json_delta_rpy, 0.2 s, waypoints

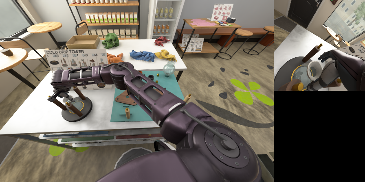R 571 187 955, 0 1 -100, 77 64 0, 72, tips 13 -3 104, 20 81 105, 5 82 106, -8 35 54, -18 33 50. Base. Head -28 52. Camera 119 -35 1399, 55 -29 -78, -46 -89 0

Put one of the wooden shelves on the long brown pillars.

{"arm": {"position": {"x": -1.0, "y": -10.6, "z": 29.1}, "rotation": {"roll": 0.0, "pitch": 0.0, "yaw": -0.8}, "grip": 0.88, "thumb": {"thumb_x": 0.0, "thumb_y": 3.0, "thumb_z": 0.0}, "index": {"index_x": 0.0, "index_y": -1.9, "index_z": 0.0}, "middle": {"middle_x": 0.0, "middle_y": -1.9, "middle_z": 0.0}, "ring": {"ring_x": 0.0, "ring_y": -0.5, "ring_z": 0.8}, "little": {"little_x": 0.5, "little_y": -0.2, "little_z": -0.3}}, "base": {"forward": 0.1, "left": 0.1, "turn_left": 0.0}}
